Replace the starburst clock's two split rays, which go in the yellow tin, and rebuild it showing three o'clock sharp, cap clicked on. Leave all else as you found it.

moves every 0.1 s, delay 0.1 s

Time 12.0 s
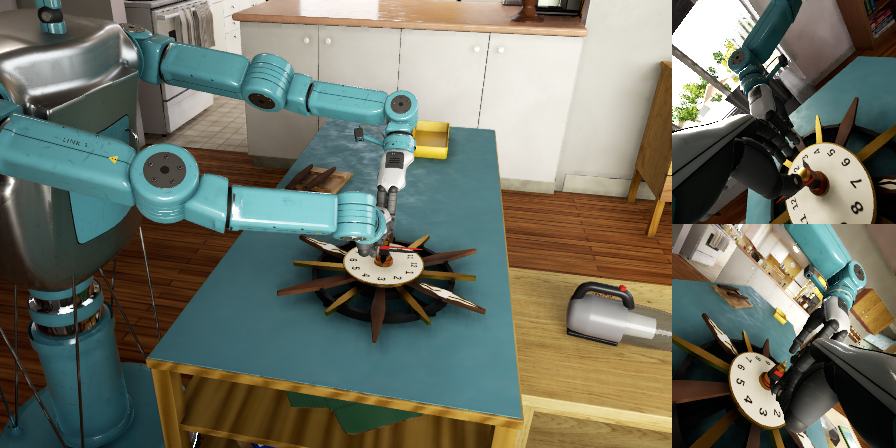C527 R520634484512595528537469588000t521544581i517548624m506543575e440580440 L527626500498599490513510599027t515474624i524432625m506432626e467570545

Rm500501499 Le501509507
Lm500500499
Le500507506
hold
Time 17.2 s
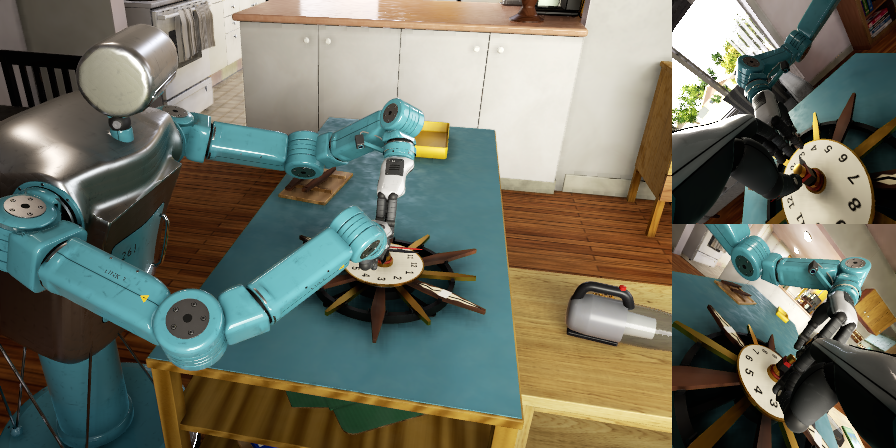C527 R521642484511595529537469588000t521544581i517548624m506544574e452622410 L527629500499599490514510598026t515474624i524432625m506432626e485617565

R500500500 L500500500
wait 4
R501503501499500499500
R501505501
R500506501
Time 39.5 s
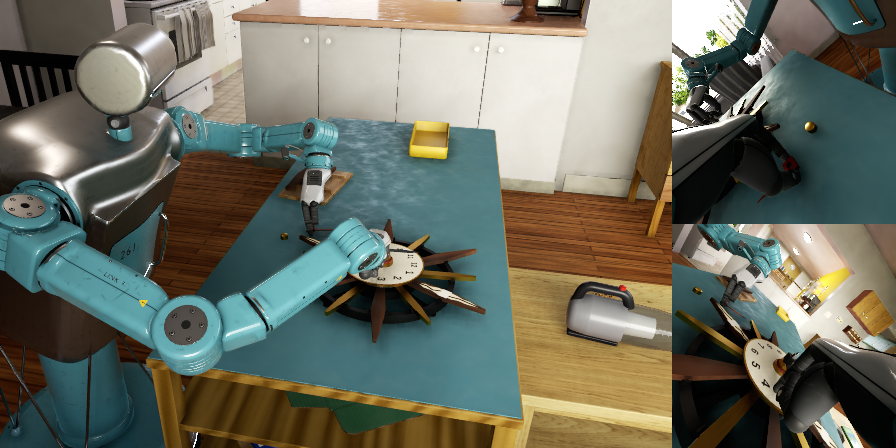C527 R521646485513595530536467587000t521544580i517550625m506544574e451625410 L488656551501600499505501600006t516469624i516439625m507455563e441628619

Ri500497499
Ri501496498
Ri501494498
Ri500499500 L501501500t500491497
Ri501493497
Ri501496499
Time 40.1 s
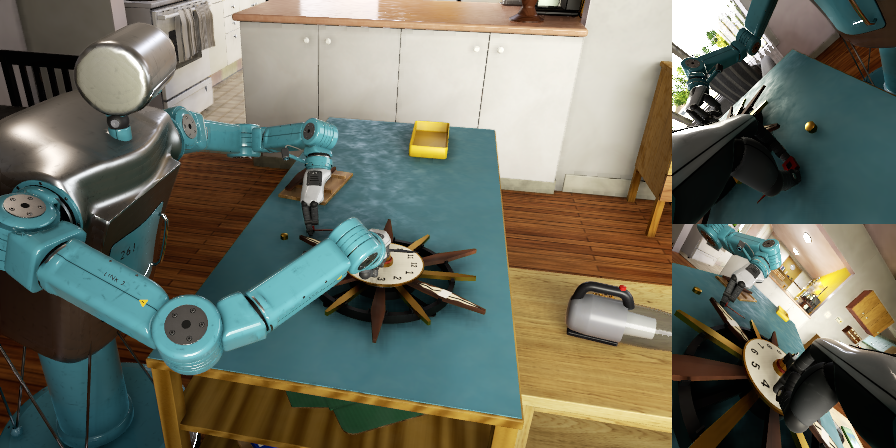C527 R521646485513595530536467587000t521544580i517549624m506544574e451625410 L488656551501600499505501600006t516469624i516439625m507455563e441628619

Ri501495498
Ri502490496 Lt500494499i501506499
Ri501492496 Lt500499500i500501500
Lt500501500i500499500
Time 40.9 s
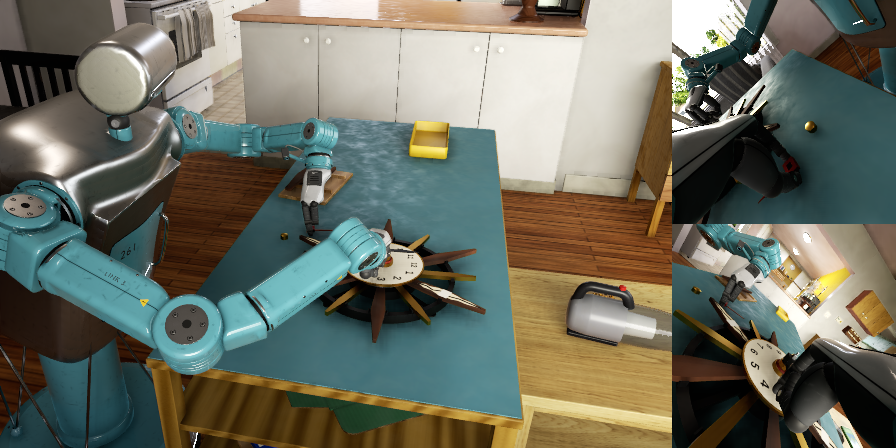C527 R521646485513594530536467587000t521544580i517547624m506544574e451625411 L488656551501600499505501600010t516472624i516438625m507455563e441628619

Ri502487494 Lt500502500i500495500
Ri500487493 Li499495500
Lt500501500i499496500
Ri501489494 L501499500t500502500i499495500m500501503
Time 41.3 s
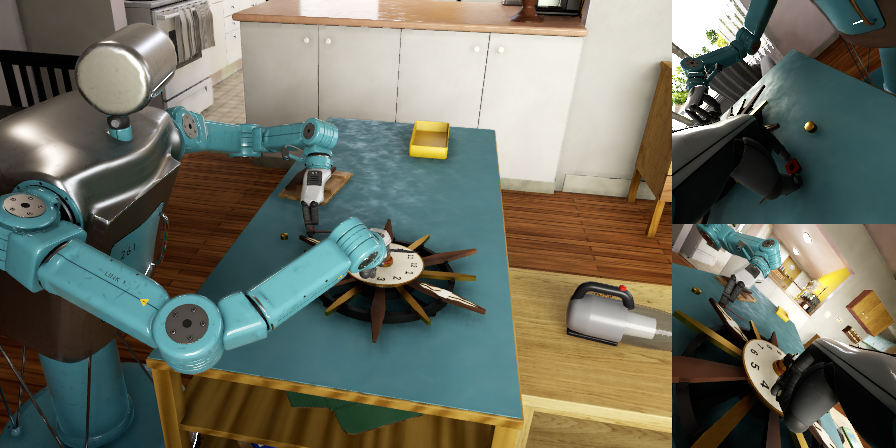C527 R521646485513595530536467587000t521544580i519543622m506544574e451625411 L488656551501600499505501600014t516474624i515433625m507455563e441628619

L501495500t499503500m500501506
Ri502489495 L501489500t499501500i500499500
L502483499i500501500m499500506
Ri503491495 L505477495m499500506
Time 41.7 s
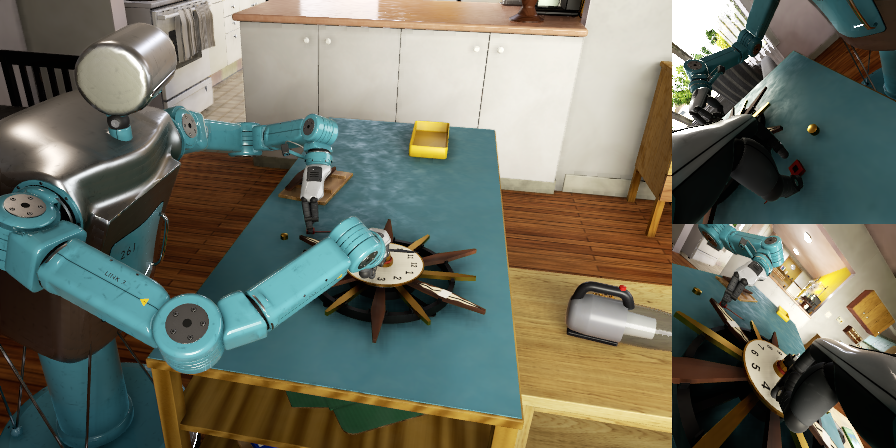C527 R521646486513595530536468587000t521544580i519539621m506544574e451625411 L488653551501600499505501600018t515476624i515429625m507456568e442627620

Ri502492495 L510472489
Ri502492495 L515469481i500501500m500500503
Ri501495497 L521470473500502500500
Ri500498499 L526473467m500500501
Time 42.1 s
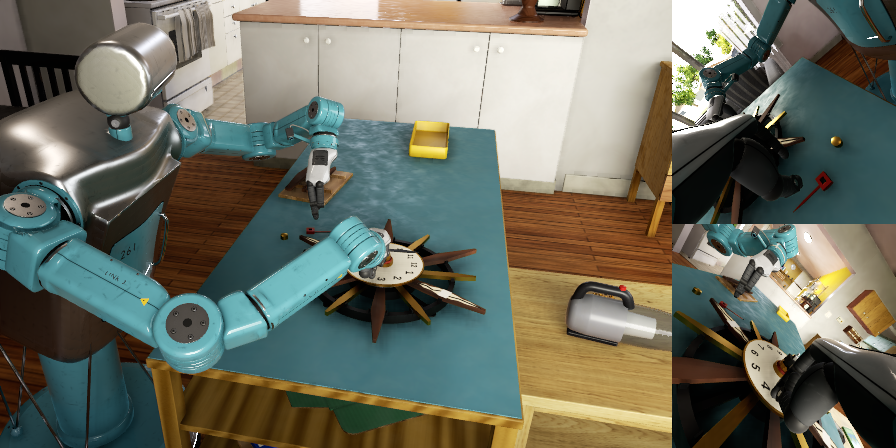C527 R521646486513595530536468587000t521544580i519539621m506544574e451625411 L493641545501600499505501600017t515475624i515430625m506456573e451627614

L530478463500502500500
L531482461500502500500
L531487460500502500500
Ri500498498 L532490459500502500500
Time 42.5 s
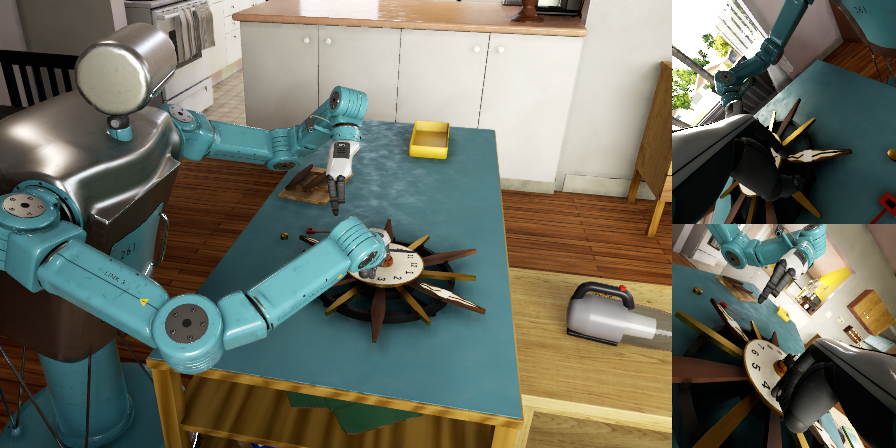C527 R521646485513595529536468587000t521544580i518541621m506544574e451625411 L504631530500600499509501600017t515475624i515430625m506457574e469626597

L533493459500502500500
Ri500498499 L532496460500502499500
L530499462500502499500
L528501465
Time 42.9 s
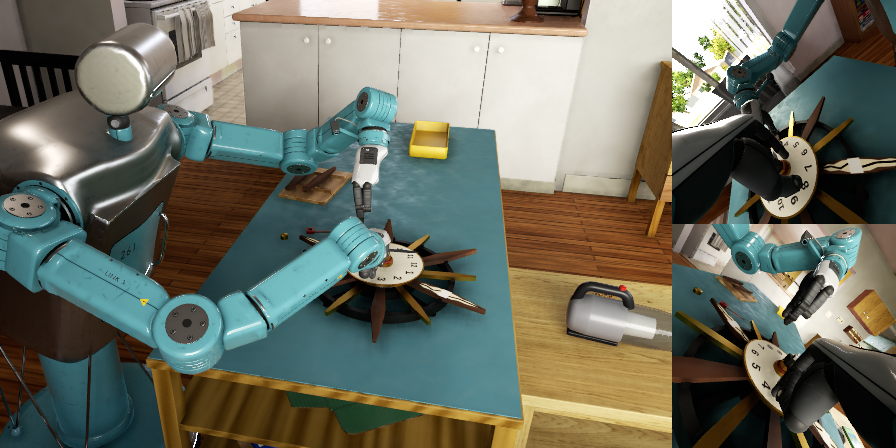C527 R521646485513595529536468587000t521544580i518541621m506544574e451625411 L517628512500600500512500599017t515475624i515430625m506457574e480620578

Ri500496498 L524504471499501499500
L519506478499501499500
L513508485
L508508491
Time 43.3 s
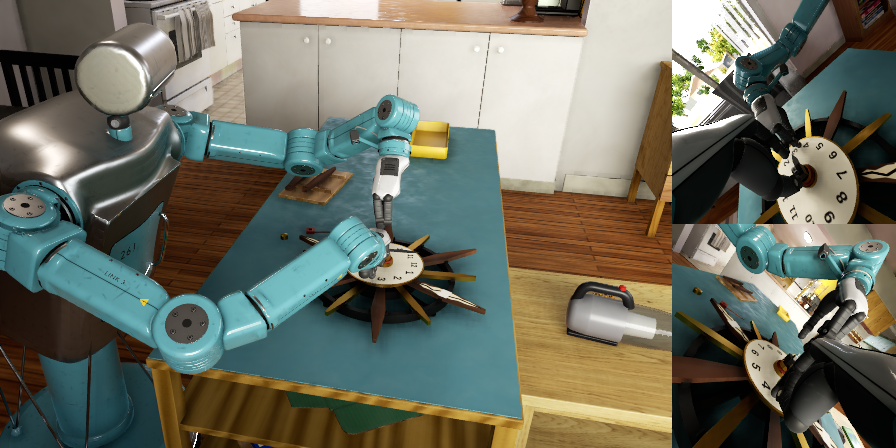C527 R521646485513595529536468587000t521544580i518541621m506544574e451625411 L526629501500600500514500599017t515475624i515430625m506457574e485615565

hold
L502503499500500500500
hold
hold
L502504500
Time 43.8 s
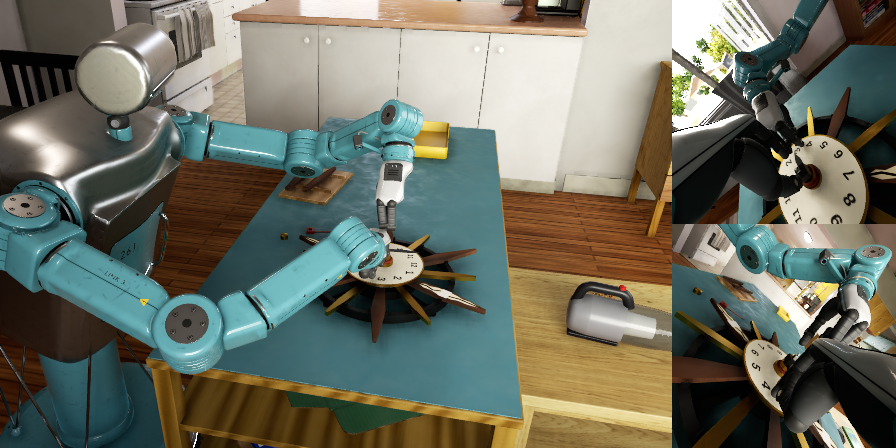C527 R521646485513595529536468587000t521544580i518541621m506544574e451625411 L527631499500600500514500599017t515475624i515430625m506457574e485615562

L502506500
Ri501496498 L502509500500501501500
L501511499
L501514499
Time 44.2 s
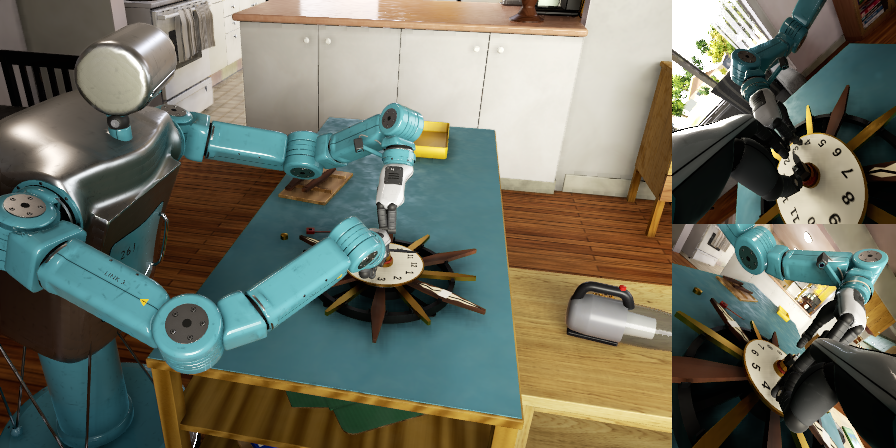C527 R521646485513595529536468587000t521544580i519541621m506544574e451625411 L527633499500600500515500599017t515475624i515430625m506457574e485616562

L501514500
L501512500
L501509499t500498500i500501500
Ri500495497 L502507498t500496500i500504500
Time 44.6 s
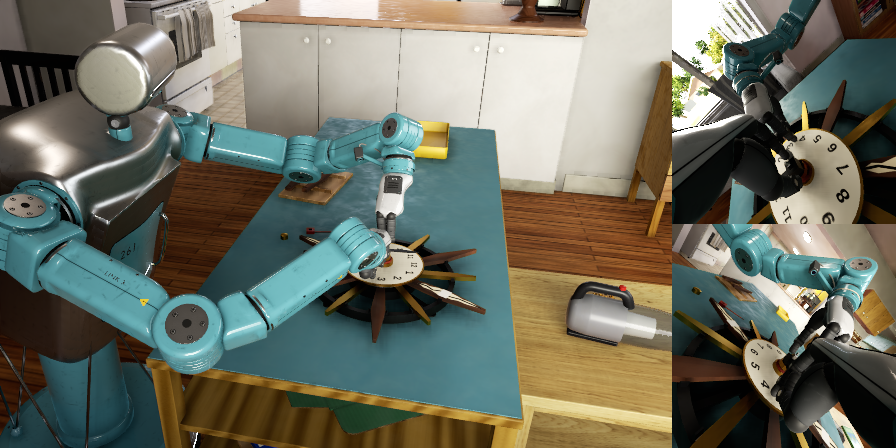C527 R521646485513595530537468587000t521544580i519541622m506543574e451625411 L527638500500600499515501599016t515475624i515433625m506457574e484619563

L502505499
Ri500494497 L501504499t500496500i500503500
Lt500496500i500499500
Ri501494497 Li500498500
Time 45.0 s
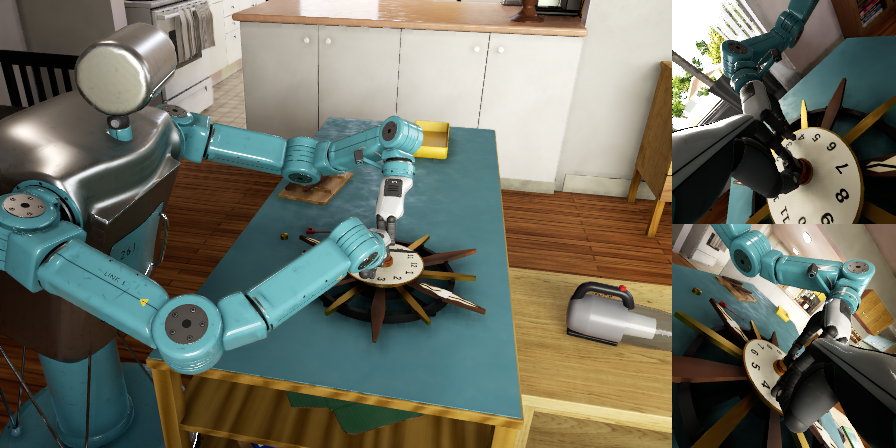C527 R521646485513595530537468587000t521544580i520541621m506543574e451625411 L527639499500600499515501599009t515471624i515436625m506456574e484620563

Lt500496500
Lt500496500
Ri502495498
Rm500501501 Lt500495499i500505499
Lt502483494i503518494m500500497
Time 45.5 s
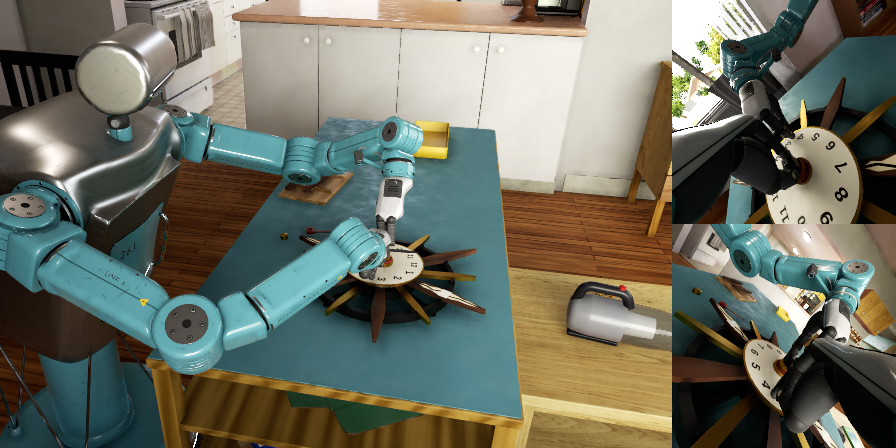C527 R521646485513595530537468587000t521544580i519538620m506543574e451625411 L527639500500600499515501599006t515467624i516435625m506456574e484620563

Ri502495497 Lt504471487i505529487
Lt504470486i505529487m500500497
Lt502476490i503523491m500500497
Ri501497499 Lt503473488i505526489m500500497
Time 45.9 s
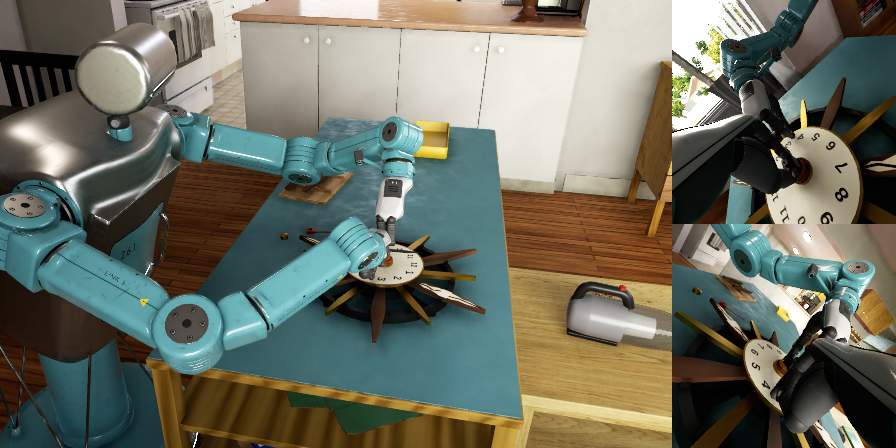C527 R521646485513595530537468587000t521544580i519538620m506544575e451625411 L527639500500600499515501599003t515465624i516438625m506456571e484620563

Ri500498499 Lt504470486i506529486m500500497
Lt504469485i506530485m500500497
Ri500499499 Lt503472487i505527487m500500497
Ri499499499m500499499 L501499499t502479491i504520492m500500497
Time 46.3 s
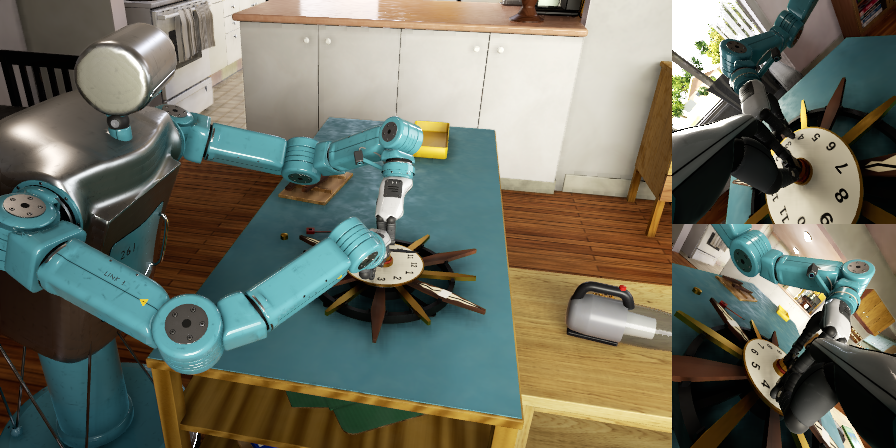C527 R521646485513595529537468587000t521544580i520538620m506544575e451625410 L527639499500600499515501599003t515465624i515438625m506456568e484620563

Ri499501500 L501498499t501483493i502517494m500500497
Ri499501501 L501496499t502481493i501518493m500500497
L501495499t503477491i502521492m500499498
Ri498502501 L501494500t504474489i504524490m500499498
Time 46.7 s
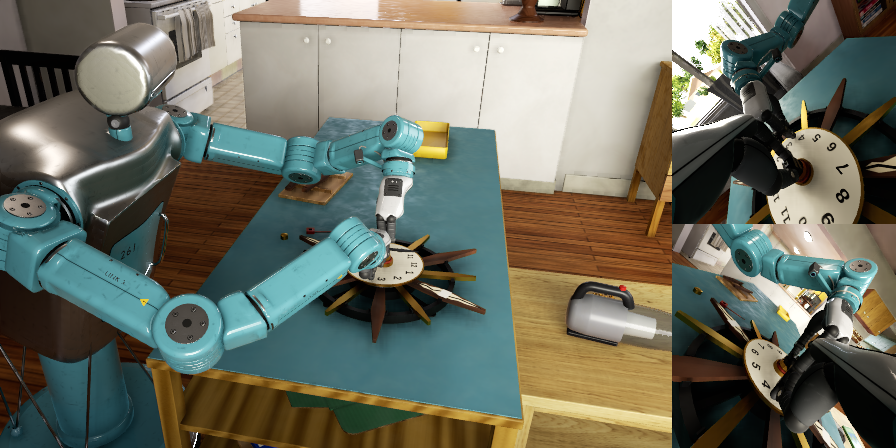C527 R521646485513595529536468588000t521544580i519537619m506543574e451624411 L527638499500600500515500599004t515466624i515438625m506456564e484619563

Ri499502501 L501493500t505470487i505527488m500499499
Ri499501500 L501492500t505468484i504530485
Ri498502501 L501490499
Ri498503501 L501489499t506467484i503531484
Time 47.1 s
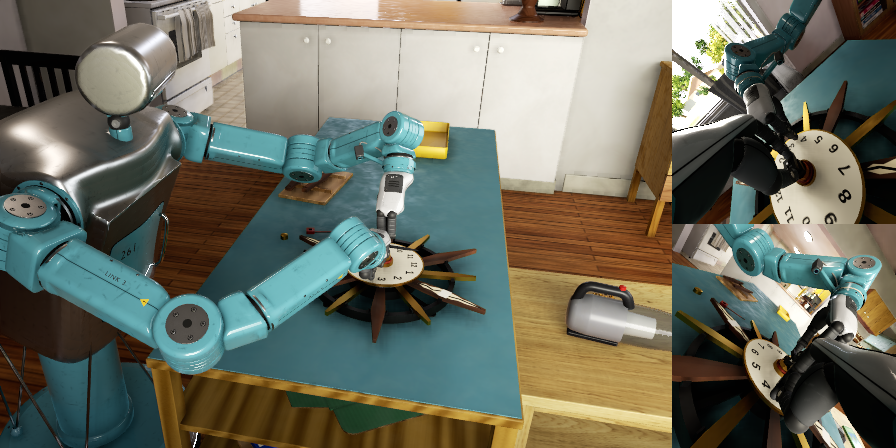C527 R521646485513595529536468588000t521544580i519537620m506543574e451624410 L527636499500600500515500599004t514466624i519439625m506455562e484618562

Ri497504502 L501493500i504531485
L501494500t507473489i503525489
Ri497505502 L502494500t507480493i502518493m500500499
Lt506485495i500513495
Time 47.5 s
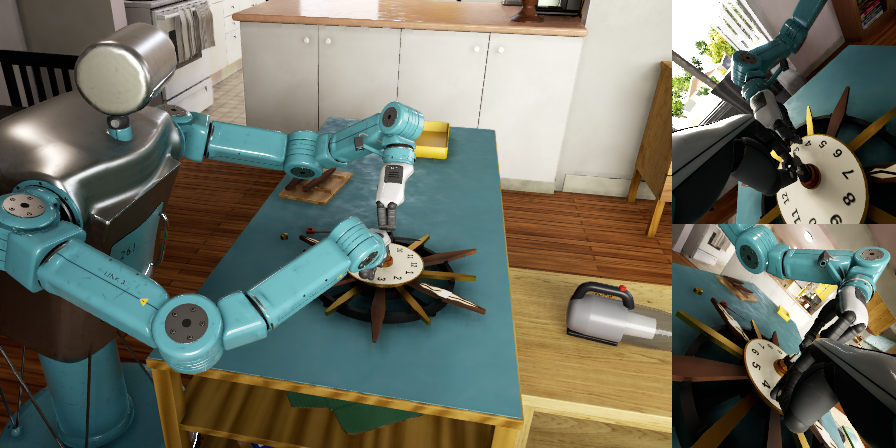C527 R521646485513595529536468588000t521544580i519537620m506543574e451624410 L527631499500600500515500599004t513465623i517438625m506455562e485615562

L501500500t506485495
Ri496506503
hold
Lt501485495m500500501
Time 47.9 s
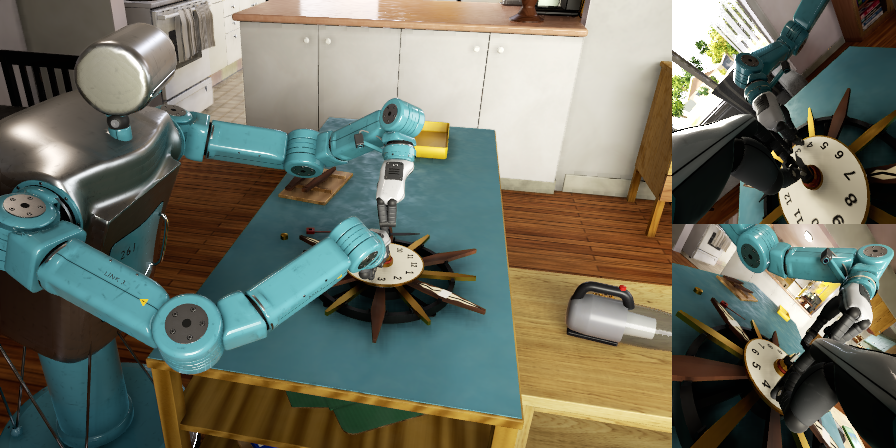C527 R521646485513595529536468588000t521544580i519538620m506543574e451624410 L527630499500600500515500599005t517466624i515437625m506455561e485615561

L503499502500499500500t500488497i502511497
L504493505500497500500t499491498i501509498
L508490514500493500500t500492498i501507498
Ri496507503 L513491526500488500500t500494498i501507498
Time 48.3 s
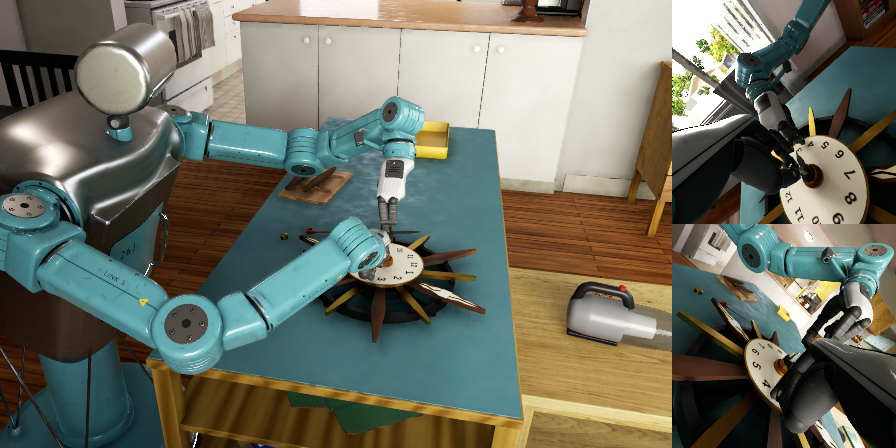C527 R521646485513595529536468588000t521544580i519538620m506543574e451624410 L527629500500600500513500599005t517466624i515437625m506455562e485614562

L518496537500482501500t500495498i501506498
L522502545500478501500i501505499m500500501
Ri495508503 L524508549501476500500t500495499m500500502
Ri495509503 L524513550501475500500e489505534
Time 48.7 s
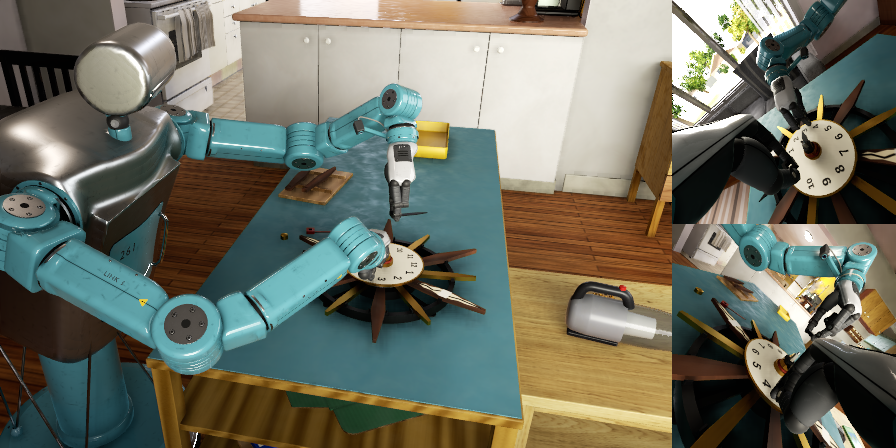C527 R521646484513595529536468588000t521543581i519538621m506543574e451624410 L534626514500600500489500599006t516467624i515437625m506455562e484614572

Ri494510503 L524518548500475500500t500496499m500501502
Ri494512503 L523523547500476500500i500505499m500501502
Ri494510502 L522528544500478500500
R501514501i493511502 L520533540500481500500i500504499
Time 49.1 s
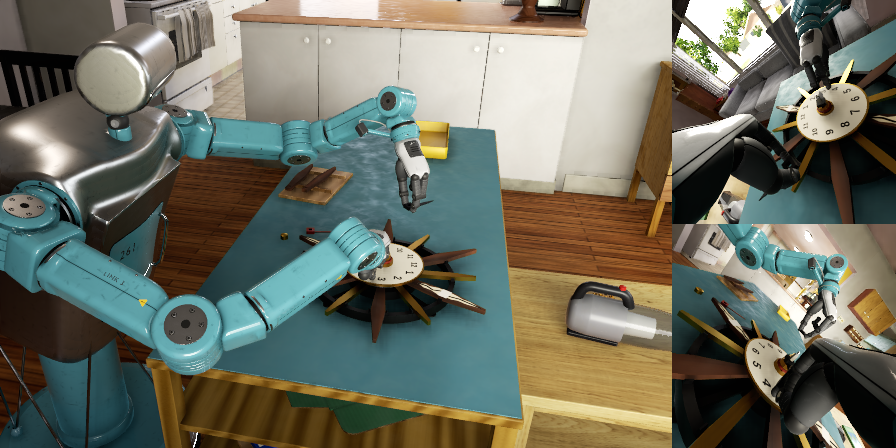C527 R521646484513595529536468588000t521543581i518542622m506543574e451624410 L544633535500600500454500589006t516467624i515436625m506456565e479617585

Ri493511502 L516536532501484500500m500500501
Ri493511502 L511537523501489500500
Ri492512502 L507533513500493500500
Ri492512502 L504527507m500500501
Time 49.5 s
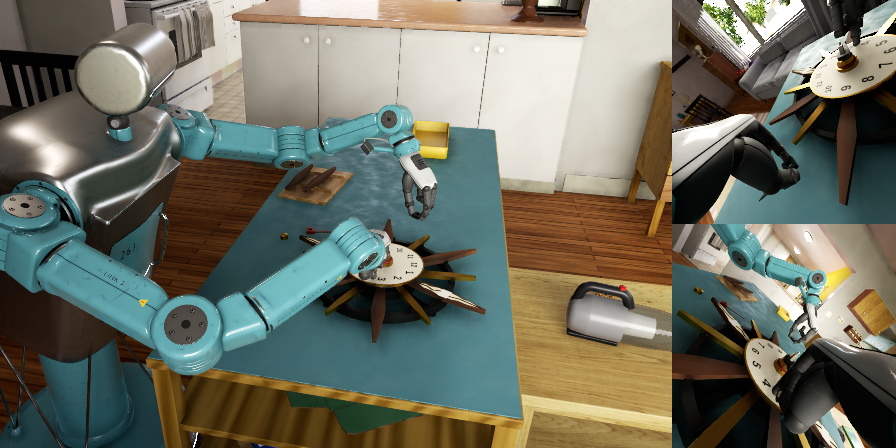C527 R521646484513595529536468588000t521543581i518546624m506543574e451625410 L550647549499600500435499576005t516467624i515436625m507456566e474623591

Ri492512502 L502520502
Ri491513502 L502515501
L502510500
Ri492511501 L501506500t499497499
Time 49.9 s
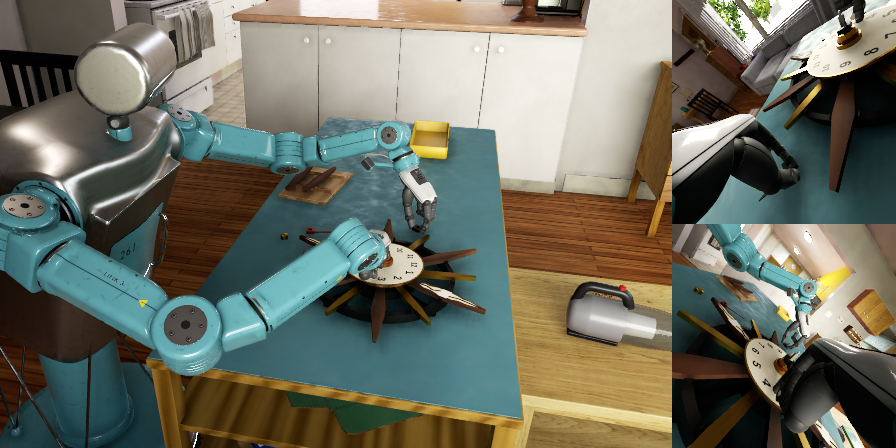C527 R521646484513595529536468588000t521544580i517549625m506543574e451625410 L551655550500600500433500574005t516467624i515436625m507456566e472626591

hold
Ri493508500
hold
Ri493507500 Li500503499
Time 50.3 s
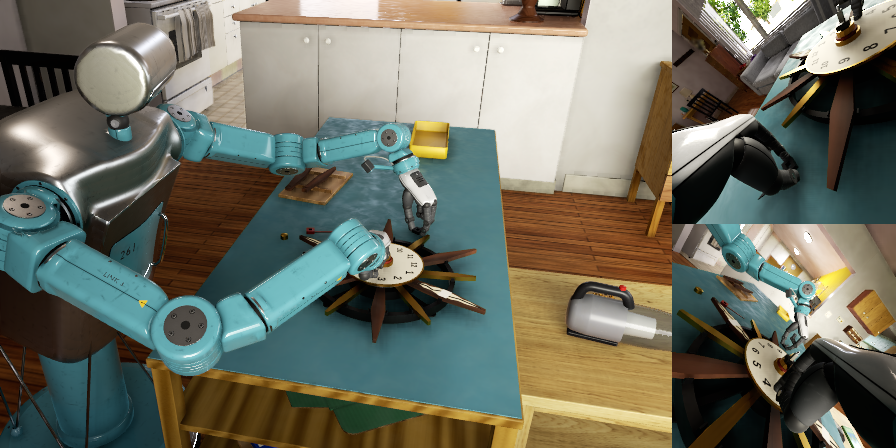C527 R521646484513595529536468587000t521544580i516552626m506543574e451625410 L551656550500600500433500574006t515467624i515436625m507456566e472627591

Ri493506500 Lt500499500i500501500
Lt500501500i500499500
Ri494505500 Lt500502500i500499500
Ri494504500 Lt500502500i500498500
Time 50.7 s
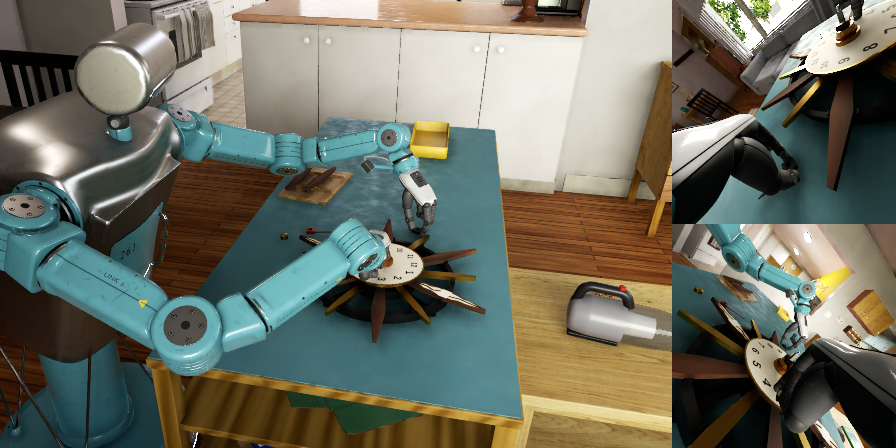C527 R521646484513595529536468587000t521544580i516551625m506543574e451625410 L551656550499600500433500574006t515468624i515436625m507456566e472627591

Lt500503500i500497500
Ri495503500 Lt500503500i500495500
Li500495500
Ri495503500 Li500496500
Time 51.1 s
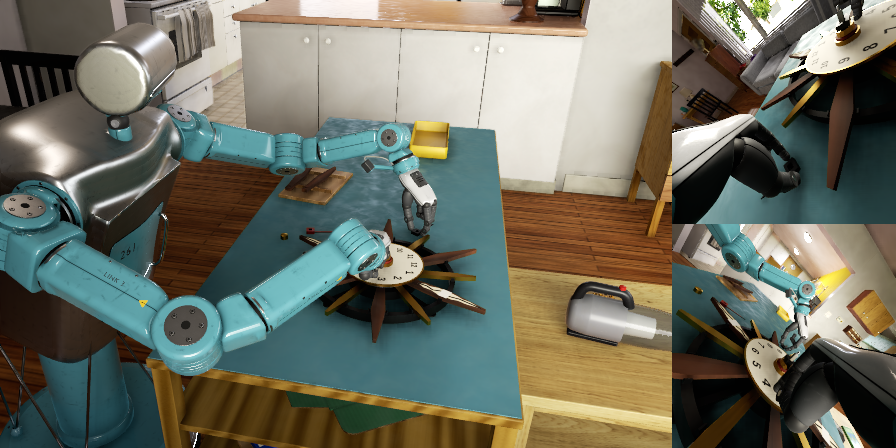C527 R521646485513595530536468587000t521544580i517551625m506543574e451625410 L551656551499600500433500574011t515471624i515433625m507456567e472627591

Ri495503500
Ri495502500 L501501500t501501500i500498500
L501496500
Ri496502500 L501489499t500501500
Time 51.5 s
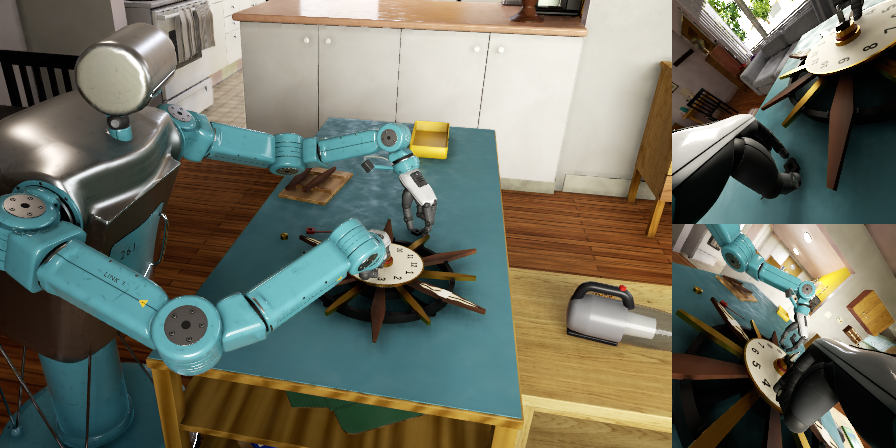C527 R521646485513595530536468587000t521544580i517550625m506543574e451625410 L551656550499600500433500574014t515472624i515429625m507456567e472627591

L501482499500499500500t500502500i500502500m500500503
L499478497500498500500t500502500m500500505
Ri496501500 L496471489500496500500t500502500m500500506
Ri496501500 L492467481500493500500m500500505
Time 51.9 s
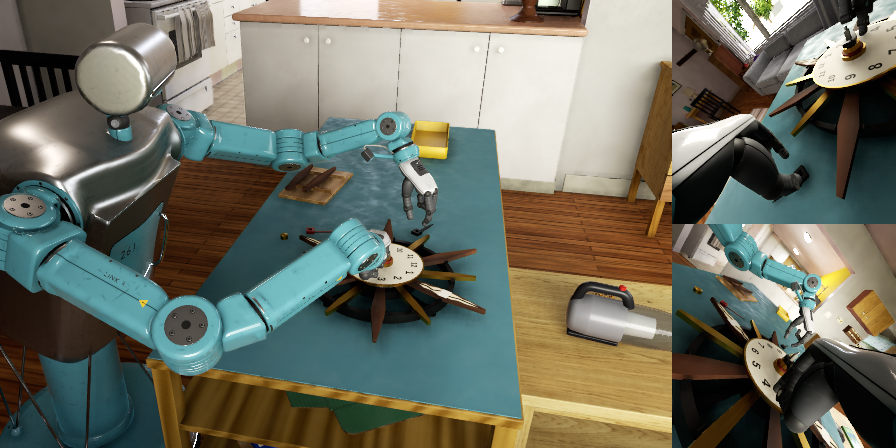C527 R521646485513595530536468587000t521544580i517550625m506543574e451625410 L550648549500600500431500573015t515474624i515431625m507457570e473624591

L488467470500489500500t500501500m500500502
Ri497499499 L484472463500485500500m500500502e507492493
L481478457500483500500
L480483454500483500500
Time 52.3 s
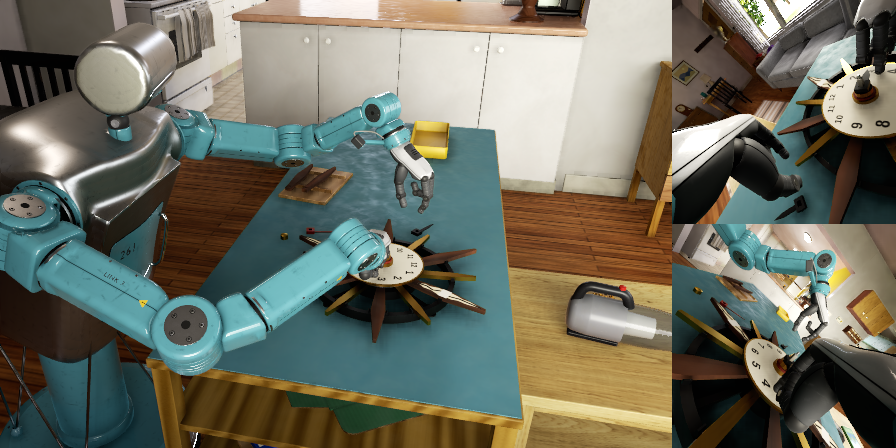C527 R521646485513595530536467587000t521544580i517551625m506543574e451625410 L544634536500600500419500559016t515475624i515431625m507457574e475621590

L480487453500482501500
Ri497498499 L479491452500481501500
L480495454499482500500
Ri498497499 L481498456499483500500
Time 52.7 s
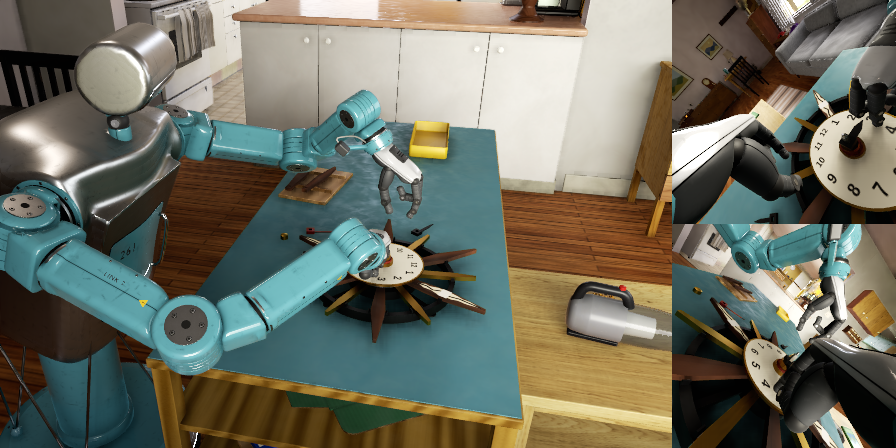C527 R521646485513595530536467587000t521544580i517551625m506543574e451625410 L535629516500600501407500536016t515475624i515431625m507457574e480620579

L484502463500486500500
Ri498497499 L487504469500489500500
L492507479500492500500
Ri498496498 L495509488500495500500
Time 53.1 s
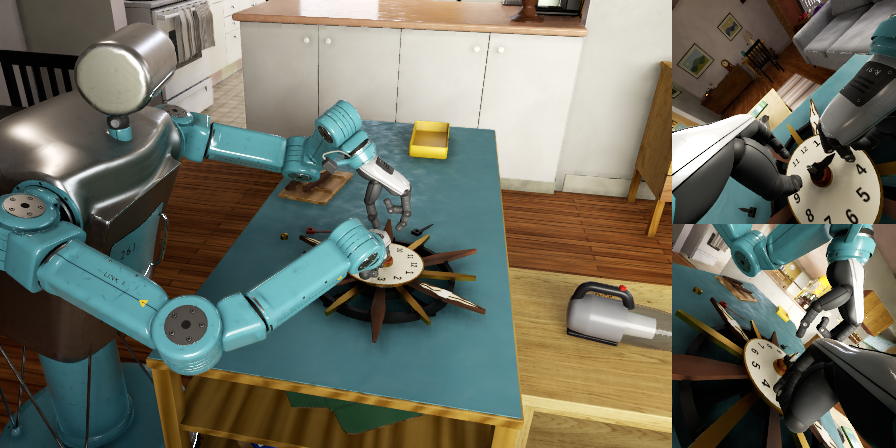C527 R521646485513595530536467587000t521544580i517550625m506543574e451625410 L528629502500600500402500518016t515475624i515431625m507457574e483620566

Ri499495498 L498507495
hold
Ri498497499 L502501500500500501500
Ri498497499 L502501500
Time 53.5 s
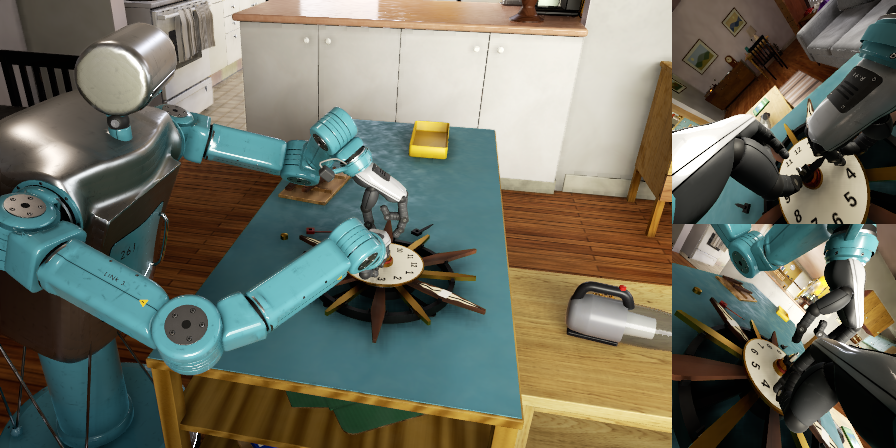C527 R521646485513595530536467587000t521544580i517550625m506543574e451625410 L526631500501600500401500514016t515475624i515431625m507457574e483621563

Ri499495498
Ri499494498 L501503500
L501506500
Ri500494497 L501509500
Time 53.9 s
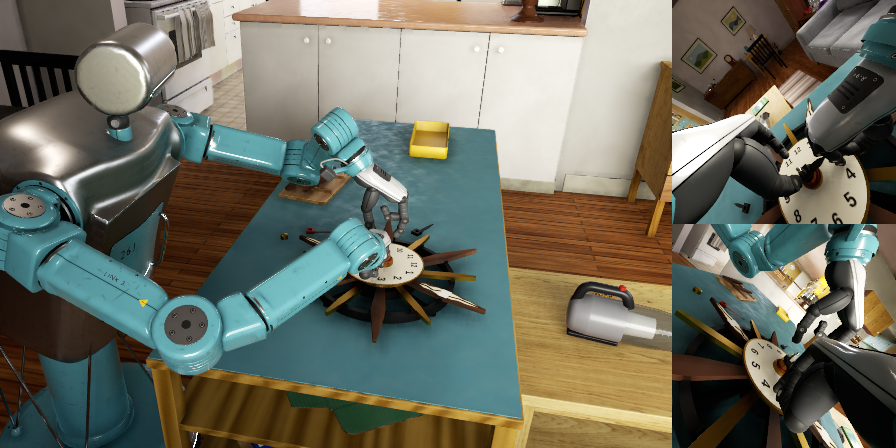C527 R521646485513595530536467587000t521544580i517550625m506543574e451625410 L527631500500600500401500514016t515475624i515431625m507457574e483621562

Ri500494497 L502512500
Ri500493497 L502515500
L501517500
L501515500499500500500e497506505
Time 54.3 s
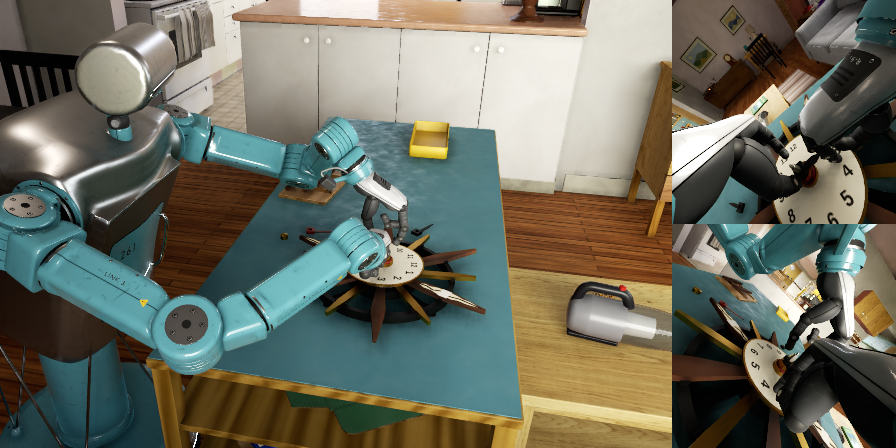C527 R521646485513594530536467587000t521544580i517550625m506543574e451625410 L527636500500600500401500514016t515475624i515431625m507457574e483623563

L501512499e498504505
Ri500492497 L501509499t500496500i500503500
Ri499495498 L501506500
L501504500i500503500
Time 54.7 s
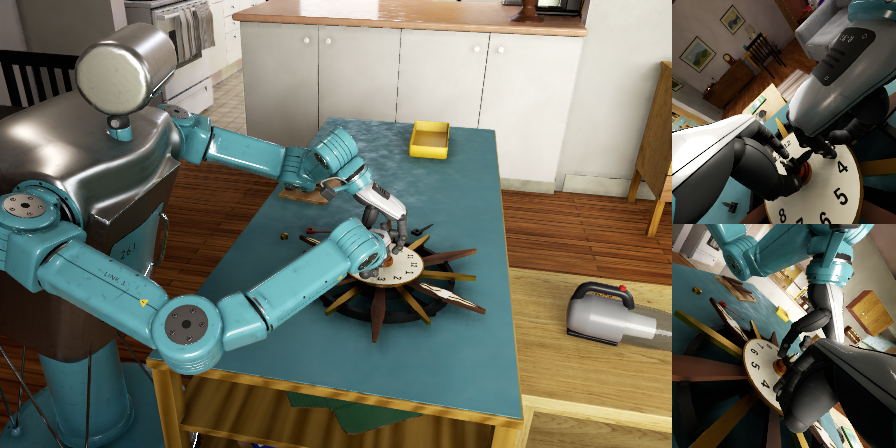C527 R521646485513594530536467587000t521544580i517549625m506543574e451625410 L527641499500600500401500514014t515473624i515432625m507457574e482626565

Ri500494497 Lt500496500i500504500
hold
Ri501491496 Lt500497500i500504500
Ri501490496 Lt500502500i500504500
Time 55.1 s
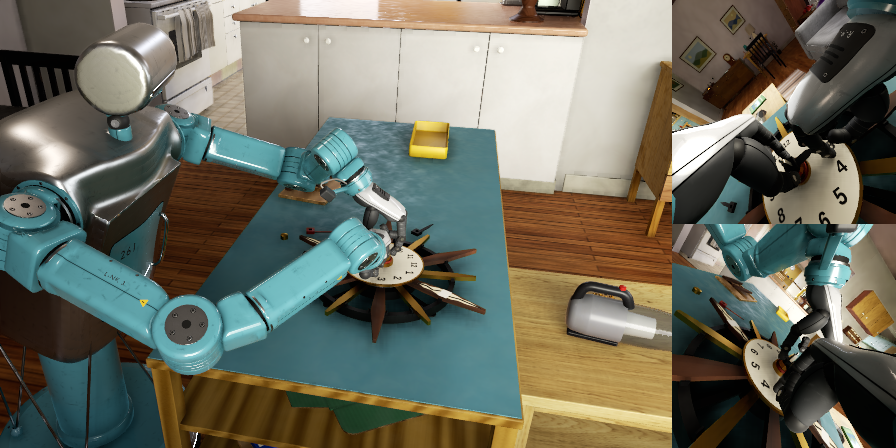C527 R521646485513594530536467587000t521544580i517550625m506543574e451625410 L527641499500600499401500514008t515470624i515436625m507457574e481626565

Ri502489495 Lt500497499i500503499
Ri500493497 Lt501492498i501507498m500500498
Ri502487495 Lt501490498i501508498m500500497
Ri501491497 L501501500i501508498
Ri503485494 Lt501491497i502509497m500500497
Lt501489497i502511497m500500497
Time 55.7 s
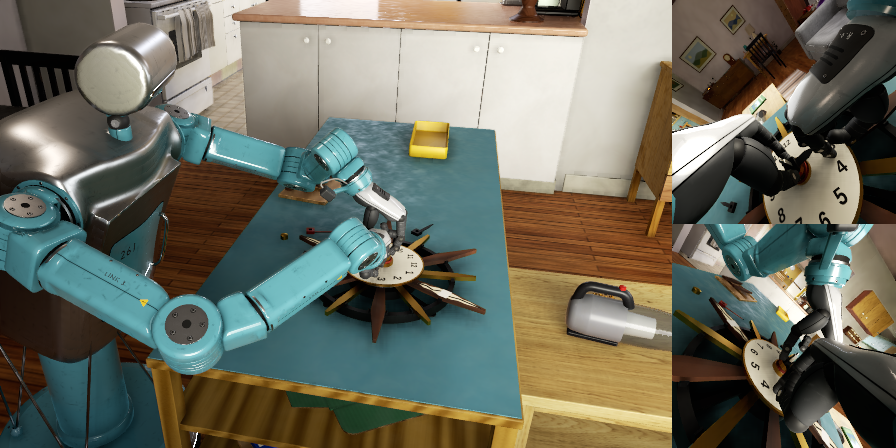C527 R521646485514594530536467587000t521544580i517548625m506543574e451625411 L527641499500600499401500514005t515468624i515438625m507457572e481626565

Ri503485493 Lt501488496i502512496
Lt501487496m500500498
Lt501486496i502513496m500500498
Ri503486493 Lt501485495i502514495
Ri504486493
L501500500t502483494i502516494m500500499
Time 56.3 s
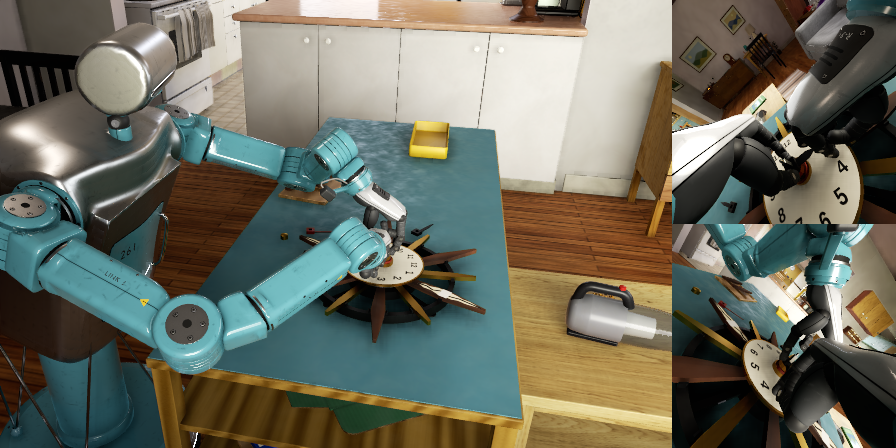C527 R521646485513594530536467587000t521544580i518545623m506543574e451625411 L527641500500600499401500514005t515468624i516439625m507456568e481626565

L501499500
L501498500t502481494i503518493m500499498
L501497499
Ri503491495 L501496499t502479493i504520492
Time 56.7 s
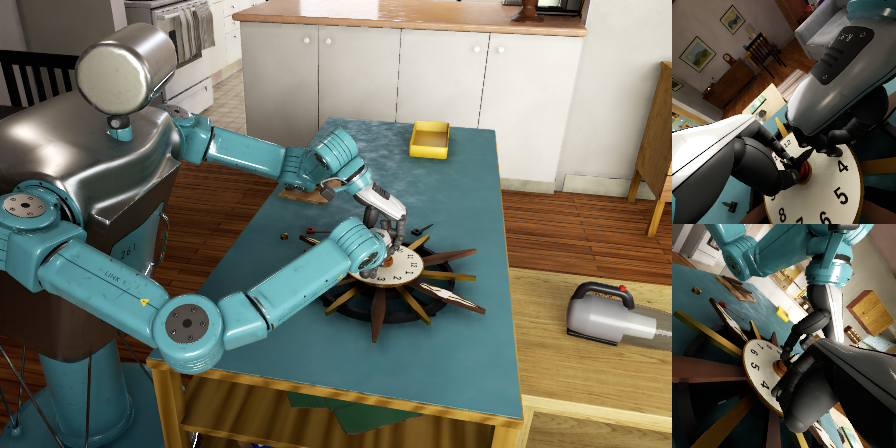C527 R521646485513595530536467587000t521544580i518541622m506543574e451625411 L527640500500600499401500514005t515467624i516439625m507456567e482626565

L501496500
Ri502493496 L501496500t502478491i503522491m500500499
Ri502494497 L501497499t503477491i502523490
Ri501495498 Lt504476491i503524490m500500498
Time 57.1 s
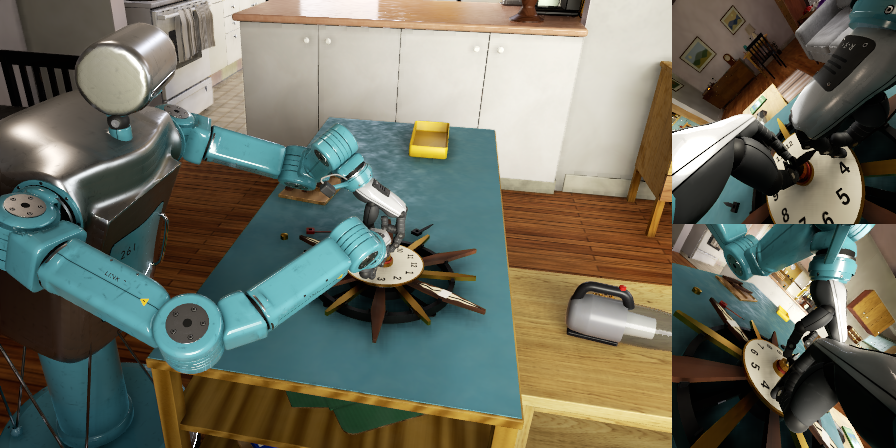C527 R521646485513595529536468587000t521544580i519538620m506543574e451625411 L527639500500600499401500514005t515467624i517439625m507455565e482625565

Ri501496498 Lt504475490i505524489
Ri502495497
Ri501497498 L501501500t504474489i505525489
Ri501496498
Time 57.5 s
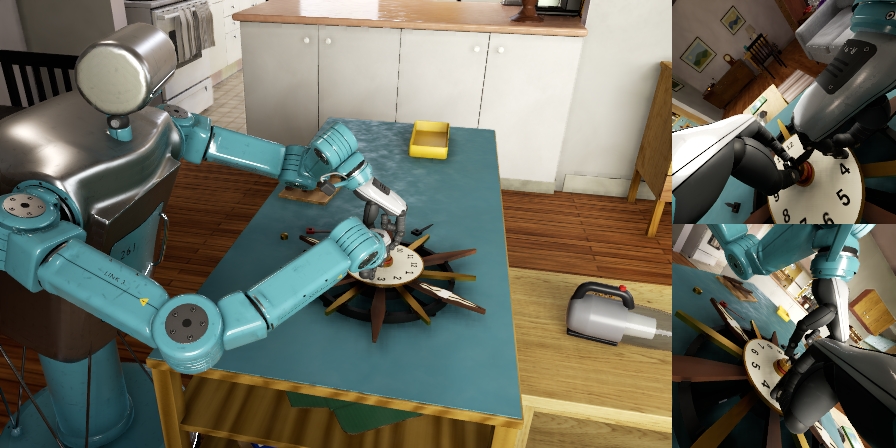C527 R521646485513595529536468588000t521543580i519538620m506543574e451624411 L527638499500600499401500514005t515467624i515439625m507455564e482625565

Ri500498499 L501499500
Ri500498499 L501498500
L501497500
Ri499500500 L501496500
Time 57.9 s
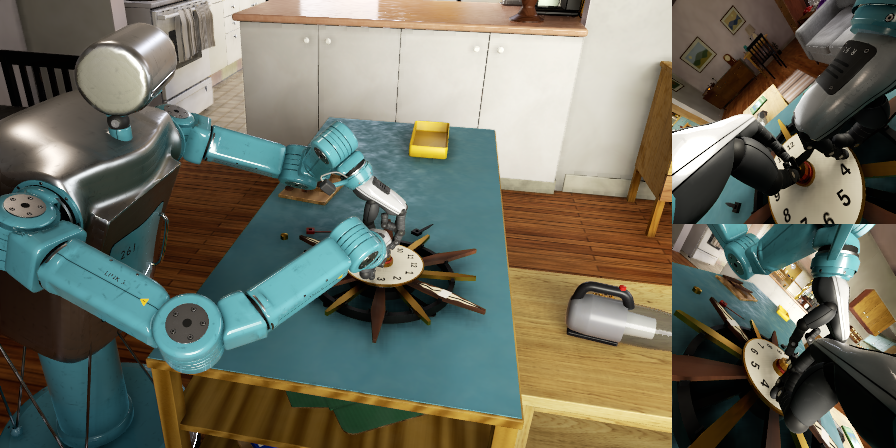C527 R521646485513595529536468587000t521544580i520538620m506543574e451624411 L527638500500600499401500514004t515467624i515439625m507455564e482624564

Ri499499500 L501494499
Ri498502501 L502494499
L502493500
L501493500
